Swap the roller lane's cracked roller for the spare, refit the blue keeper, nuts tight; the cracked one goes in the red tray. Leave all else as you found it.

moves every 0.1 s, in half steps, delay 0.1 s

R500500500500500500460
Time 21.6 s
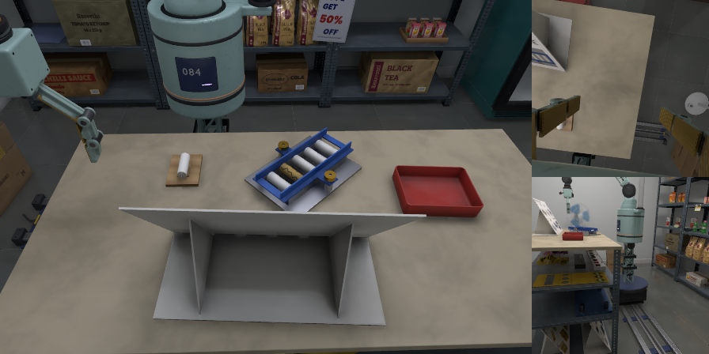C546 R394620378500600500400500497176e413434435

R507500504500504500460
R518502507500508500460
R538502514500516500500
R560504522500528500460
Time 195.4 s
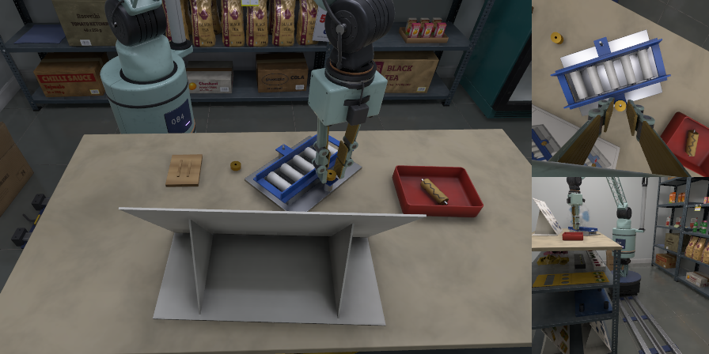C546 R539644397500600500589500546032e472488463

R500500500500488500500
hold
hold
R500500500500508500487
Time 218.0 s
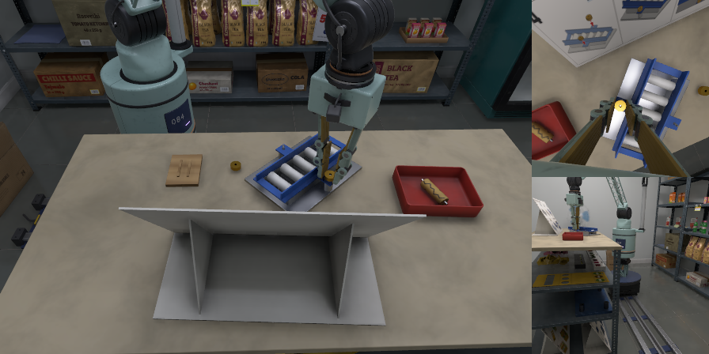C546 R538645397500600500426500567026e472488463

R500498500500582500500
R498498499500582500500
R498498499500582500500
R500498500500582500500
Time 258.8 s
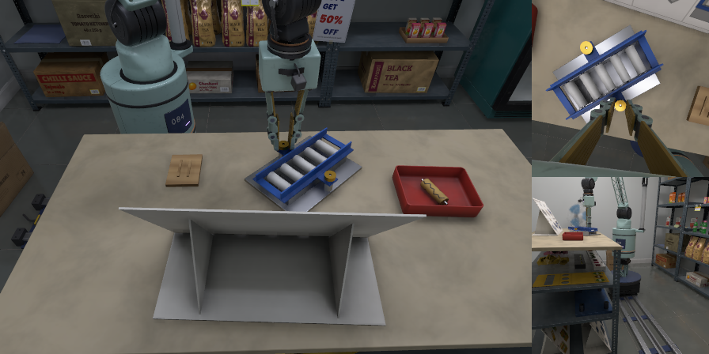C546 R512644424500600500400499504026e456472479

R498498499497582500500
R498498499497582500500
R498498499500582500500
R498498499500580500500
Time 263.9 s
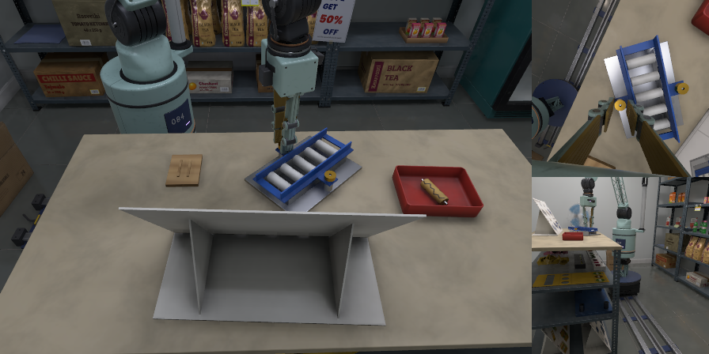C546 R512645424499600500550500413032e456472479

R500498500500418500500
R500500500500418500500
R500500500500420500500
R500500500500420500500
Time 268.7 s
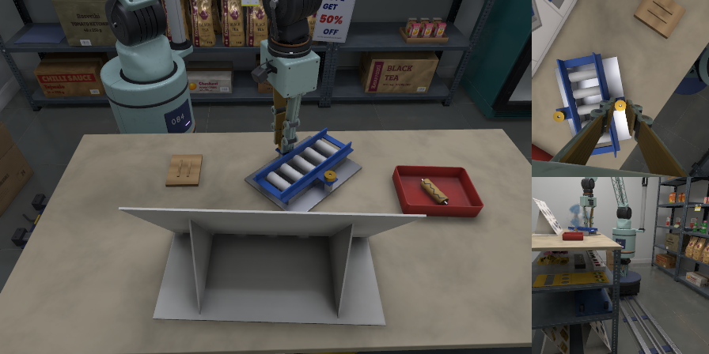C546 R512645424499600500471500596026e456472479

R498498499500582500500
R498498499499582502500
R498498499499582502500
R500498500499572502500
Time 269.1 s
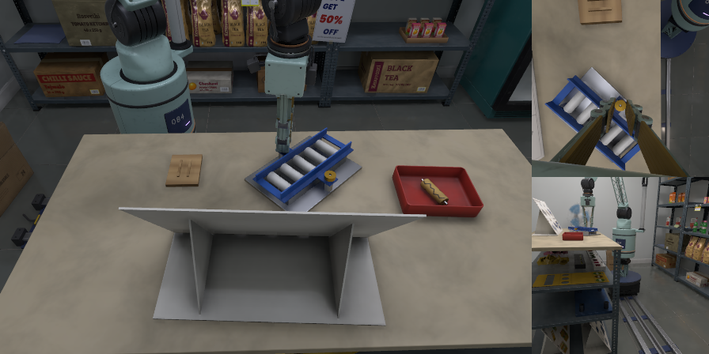C546 R512645424500600500532500595026e456472479

R500498500500542500500
hold
hold
hold
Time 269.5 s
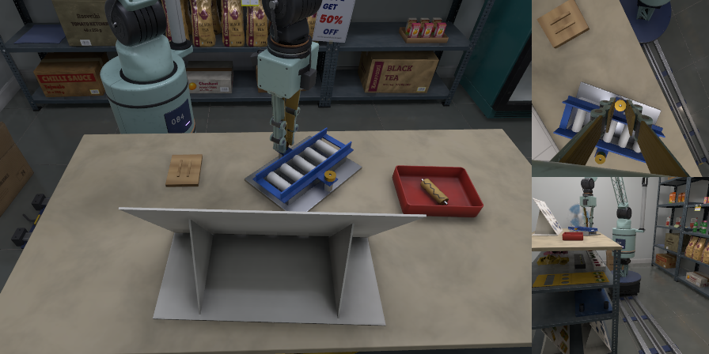C546 R512645424500600501556500583026e456472479

hold
hold
hold
R498496499
hold
hold
R500500500
hold
R499500502
hold
R500500500
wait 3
R500500500500494500510
R500498500500484500506
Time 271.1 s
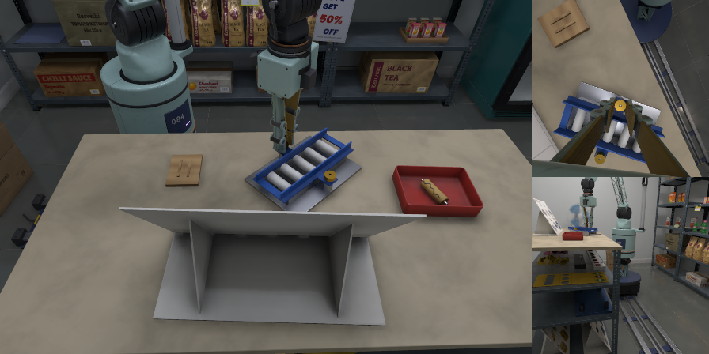C546 R512645424500600500554500584026e456472479

R500498500500458500500
R500498500500432500500
R500500500500420500500
R500500500500418500500
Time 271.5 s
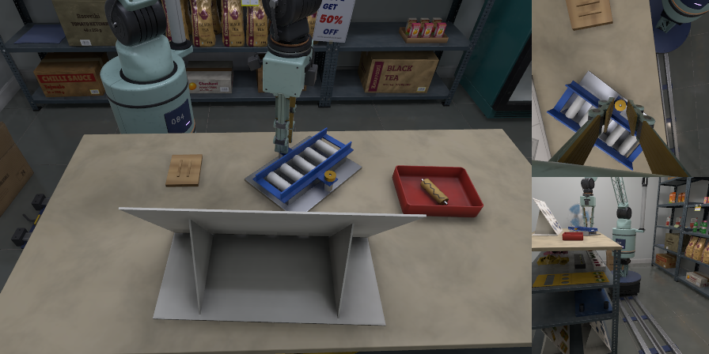C546 R512644424500600500513500599032e456472479

R500500500500418500500
R500500500500418500500
R500500500500420500500
R500500500500420500500
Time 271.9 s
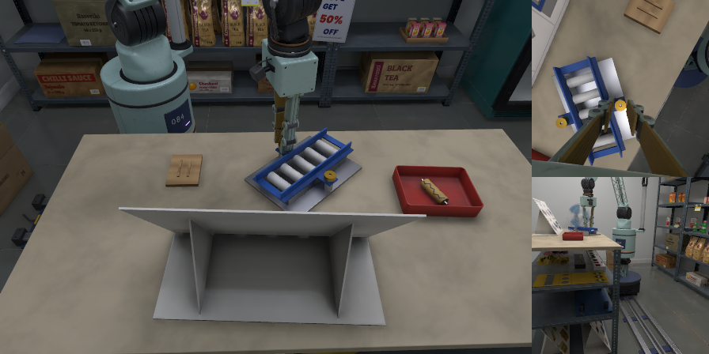C546 R512644424500600500453500588032e456472479

R500500500500418500500
R500500500500418500500
R500500500500420500500
R500500500500420500500
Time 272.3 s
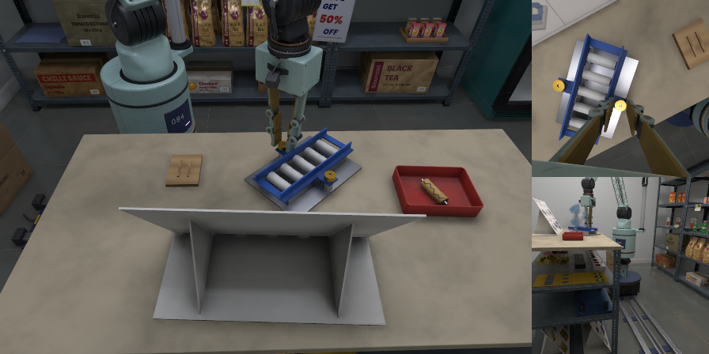C546 R512644424500600500411500545032e456472480

R500500500502418501500
R500500500502418501500
R500500500500420500500
R498500499500420500500
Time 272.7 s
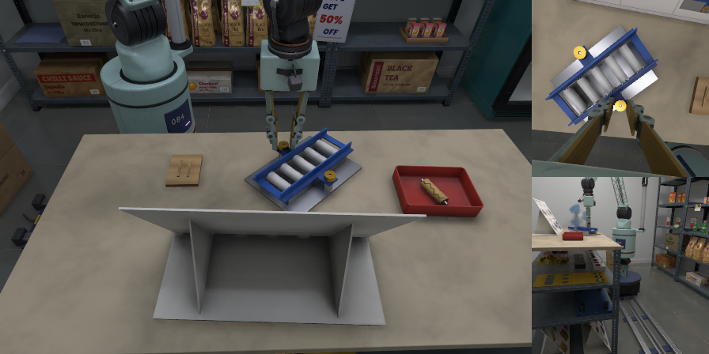C546 R512644424499600500401499486032e456472479

R500500500500418500500
R500500500500418500500
R500500500500420500500
R500500500500420500500
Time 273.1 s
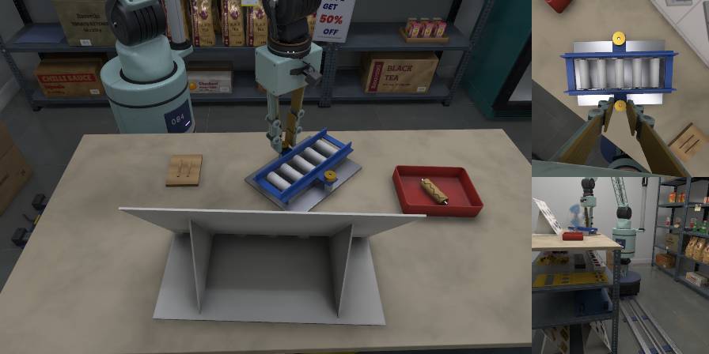C546 R512644424500600500427499431032e456472480

R500500500502418501500
R500500500502418501500
R501500498500420500500
R500500500500420500500
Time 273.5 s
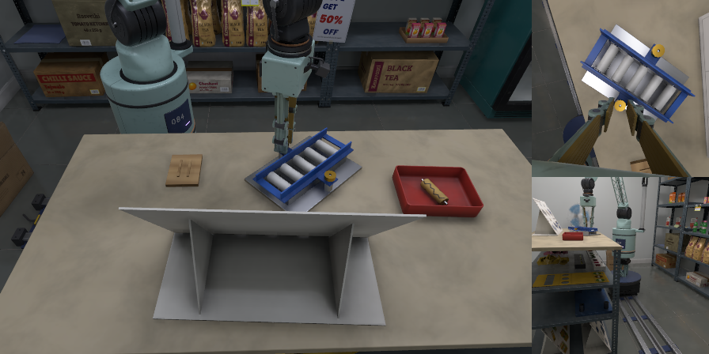C546 R512644424499600500481500402032e456472479

R499500502500420500500
R500502500501418498500
R500500500501418498500
R500500500500420500500
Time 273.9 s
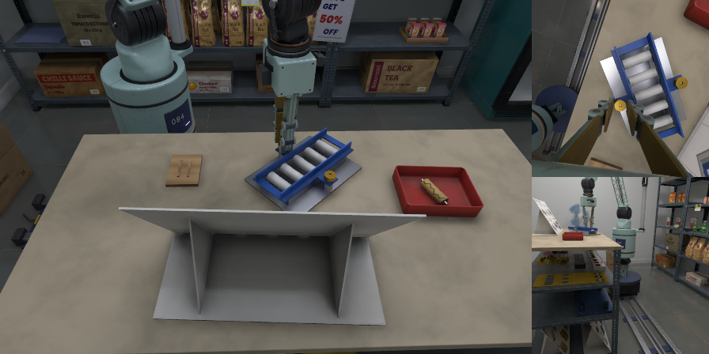C546 R512645424500600500541500409032e456472479

R500500500500420500500
R500500500500424500500
R500500500500452500500
hold
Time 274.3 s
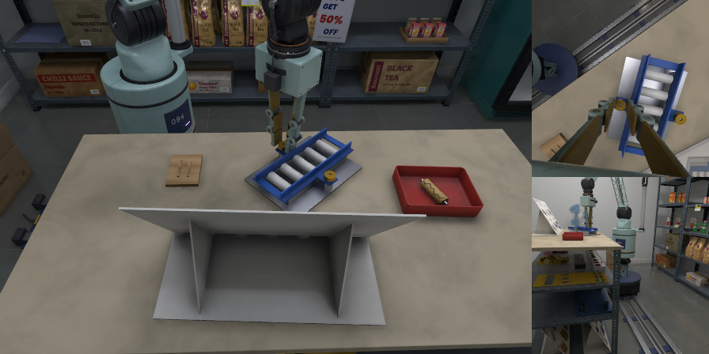C546 R512645424500600500580500440032e456472479

hold
R500500500500502500468
hold
R501500498500500500500
hold
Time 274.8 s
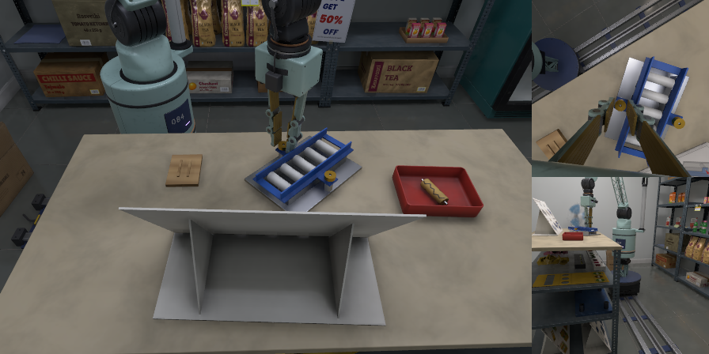C546 R512645424500600500580500441027e456472479

hold
hold
hold
hold
R500500500500534500500
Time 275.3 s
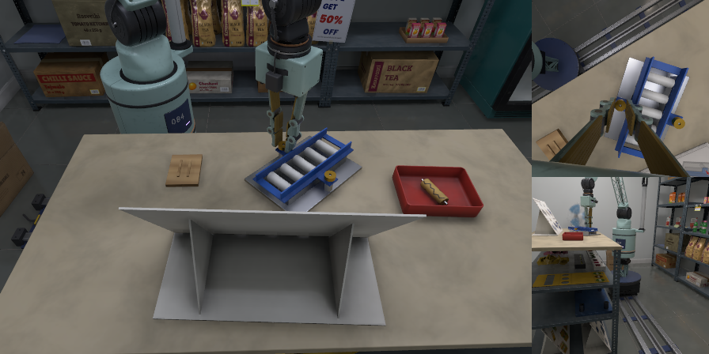C546 R512645424500600500581500441026e456472479

R500500500500570500500
R500500500500582500500
R500500500500582500500
R500498500500580500500
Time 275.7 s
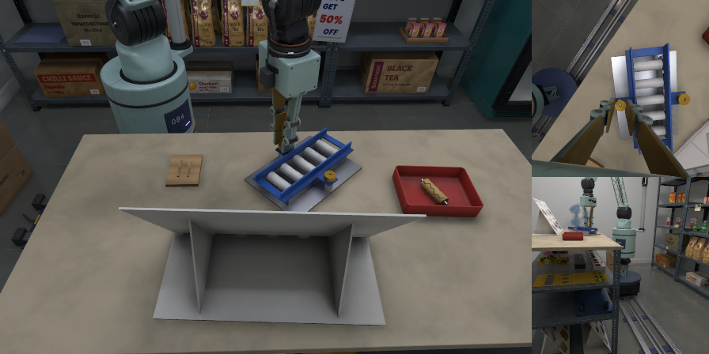C546 R512645424500600500536500407026e456472479

R500498500500564500500
R500498500500542500500
R500498500500530500500
R500498500500526500500
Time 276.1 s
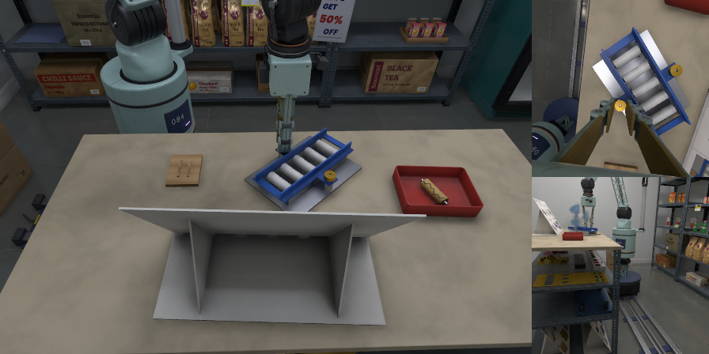C546 R512645424500600500500500400026e456472479

R500498500500526500500
R500498500499526502500
R500498500499526502500
R500498500500530500500
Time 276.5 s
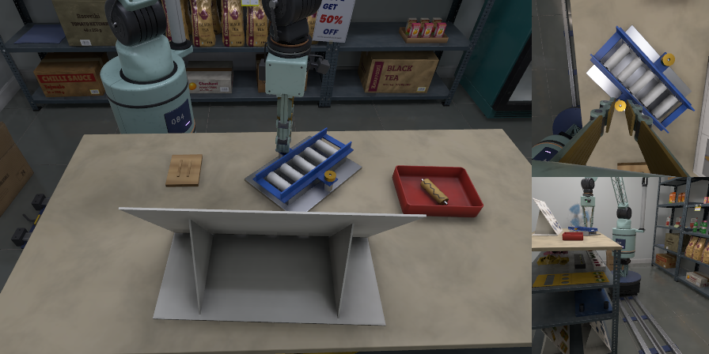C546 R512645424499600500480500402026e456472479

R500498500498548499500
R500498500498568499500
R500498500500580500500
R500498500502582501500
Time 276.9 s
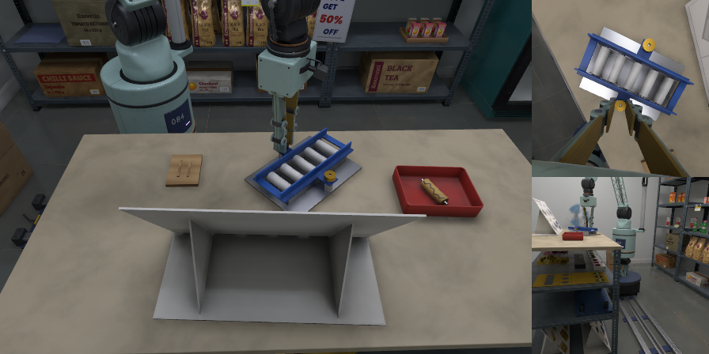C546 R512645424500600500438500421026e456472479

R500498500500582500500
R500498500500566500500
R500498500500544500500
R500500500500492500500
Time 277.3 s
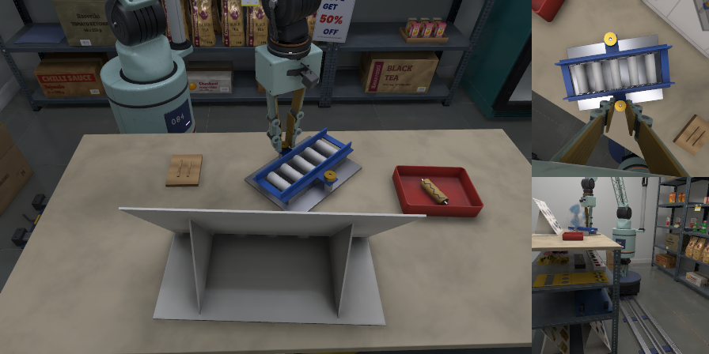C546 R512645424500600500409500459026e456472479

hold
hold
hold
hold
R500500500500532500500
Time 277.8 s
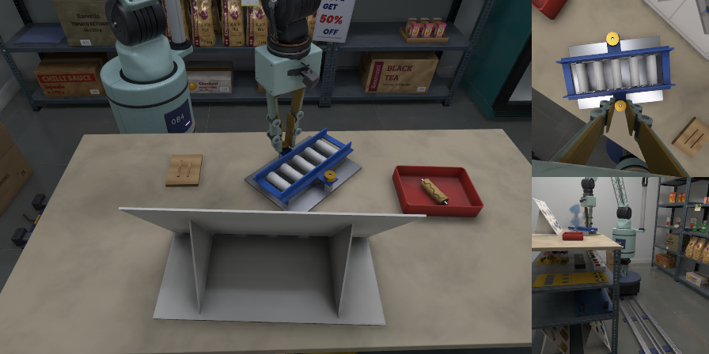C546 R512645424500600500413500450026e456472479

R500500500500560500500
R500500500500546500500
R500500500500518500500
hold
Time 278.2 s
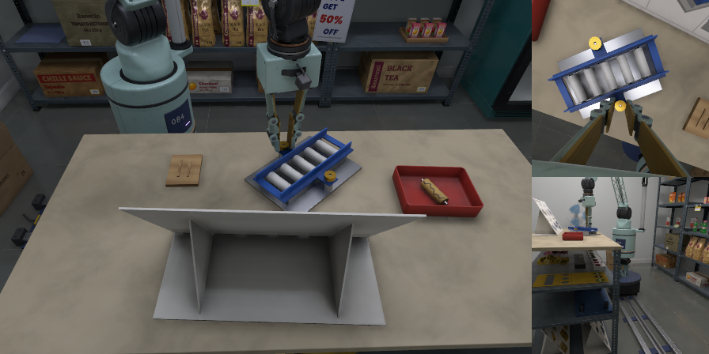C546 R512645424500600500403500477026e456472479

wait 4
R500502500
hold
hold
R500502500500534500500
R500502500500562500500
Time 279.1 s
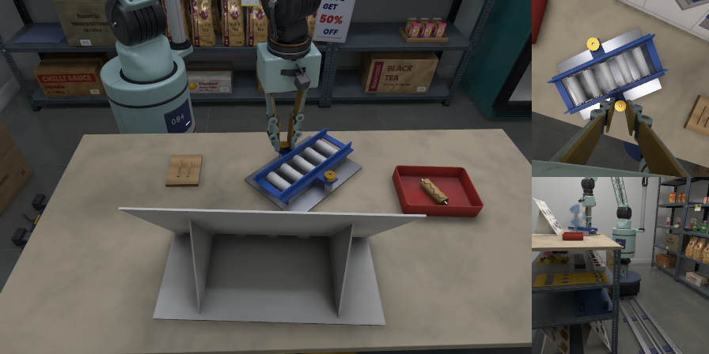C546 R512645424500600500402500480026e456472479

R500502500500548500500
hold
hold
hold
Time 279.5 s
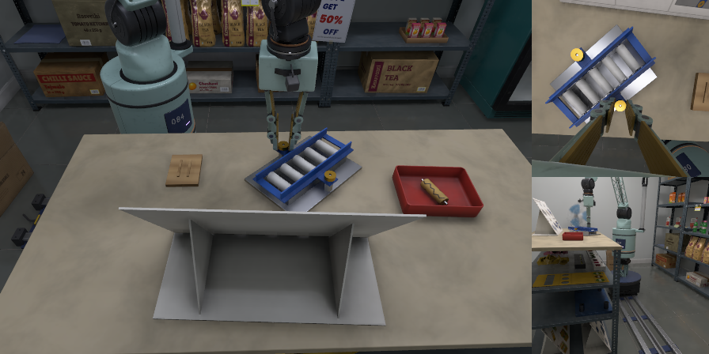C546 R512645424500600500400500506026e456472479

R500502500500504500510
R500502500500504500506
hold
hold
R500500500500500500500
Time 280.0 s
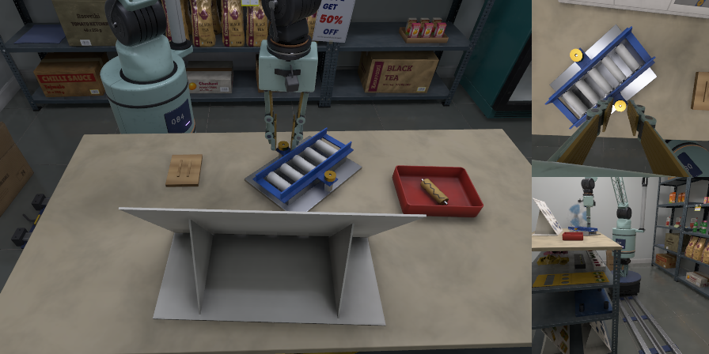C546 R512645424500600500400500507034e456472479

hold
hold
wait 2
R500488500
R499474502500500500540
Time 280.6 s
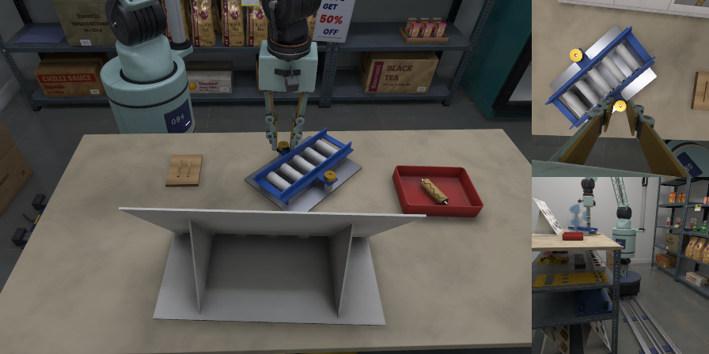C546 R512644424500600500400500507033e456472480

R500450503500500500540
R499432504500500500540
R489420519500500500539
R479418537
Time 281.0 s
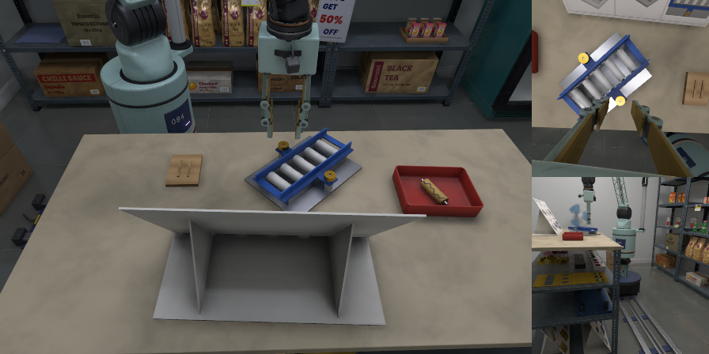C546 R511631426500600499400500507070e449466487

R468426557
R462440567
R460456569
R463466563
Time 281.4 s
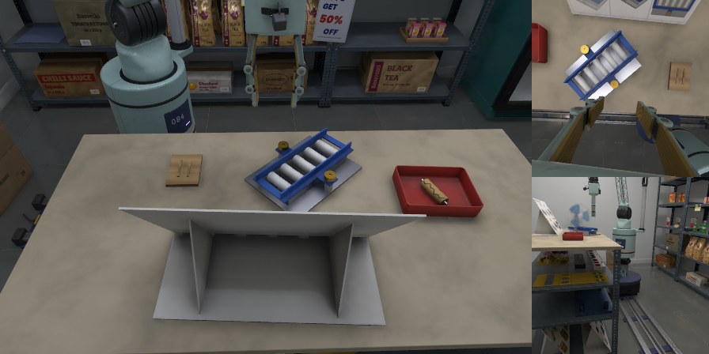C546 R504617439501600498400501507081e435458502

R474478546
R483486530
R491496514
hold
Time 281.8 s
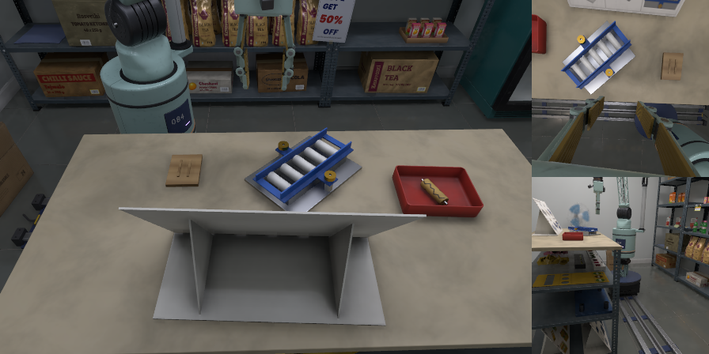C546 R500614446501600499400501507081e430456509

hold
hold
hold
hold
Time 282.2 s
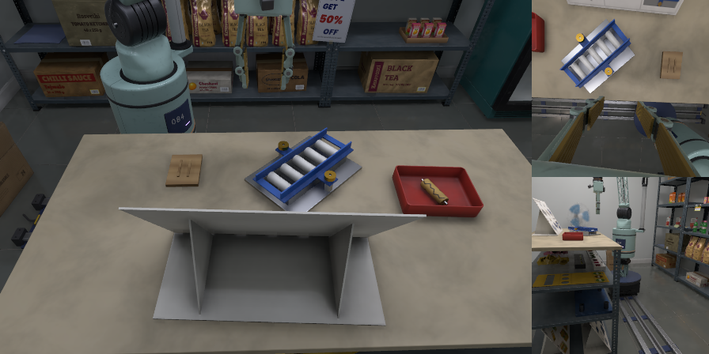C546 R500614446500600500400500507081e430456508

hold
hold
hold
hold
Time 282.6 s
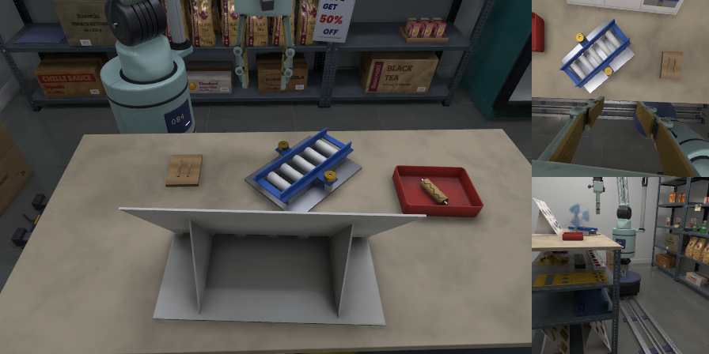C546 R500614446500600500400500507081e430456508

hold
hold
hold
hold
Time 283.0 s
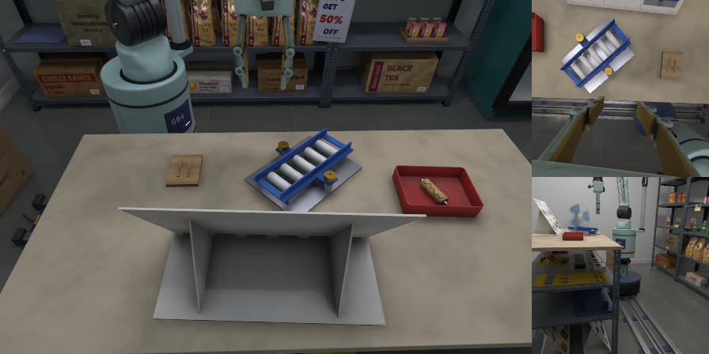C546 R500614446500600500400500507081e430456508

done
